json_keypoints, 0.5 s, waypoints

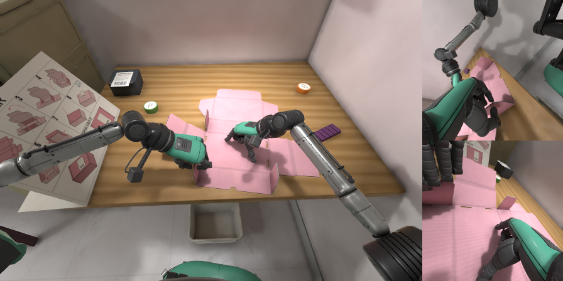R 517 -21 10, -7 7 -99, 63 78 1, 78, tips 15 -18 120, 15 108 123, 6 44 74, -10 40 66, -21 39 60. L 392 104 59, 18 -5 -98, -5 100 -6, 5, tips 17 -31 106, 18 -58 108, 6 -43 74, -10 -40 66, -21 -39 60. Base. Head 8 45. Camera 116 12 527, 63 10 -77, 15 -99 -1
{"right": {"points": [525.1, -29.7, 129.8, 485.6, -59.0, 9.7, 547.5, 17.6, 11.1], "thumb": [14.6, -17.8, 119.9], "index": [15.2, 107.8, 122.8], "middle": [6.3, 43.6, 74.1], "ring": [-9.7, 40.0, 66.0], "little": [-21.4, 38.8, 59.6]}, "left": {"points": [369.8, 109.5, 176.9, 391.2, 116.3, 58.3, 392.4, 91.7, 59.7], "thumb": [17.5, -30.9, 106.1], "index": [18.3, -57.7, 108.0], "middle": [6.3, -43.2, 74.1], "ring": [-9.9, -40.4, 66.1], "little": [-21.5, -39.2, 59.8]}, "base": [0.0, 0.0, 0.000], "head": [0.148, 0.788]}

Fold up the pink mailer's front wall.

{"right": {"points": [525.0, -30.8, 118.5, 484.9, -60.1, -0.8, 545.4, 14.5, -0.8], "thumb": [14.2, -15.7, 120.5], "index": [15.2, 109.8, 121.8], "middle": [6.3, 43.6, 74.2], "ring": [-9.7, 40.0, 66.2], "little": [-21.2, 38.7, 59.9]}, "left": {"points": [371.5, 109.7, 162.5, 392.8, 114.2, 44.1, 393.8, 94.3, 45.2], "thumb": [18.4, -40.8, 102.4], "index": [20.3, -47.0, 103.2], "middle": [6.3, -43.4, 72.0], "ring": [-9.9, -40.4, 64.1], "little": [-21.5, -39.2, 57.8]}, "head": [0.146, 0.787]}
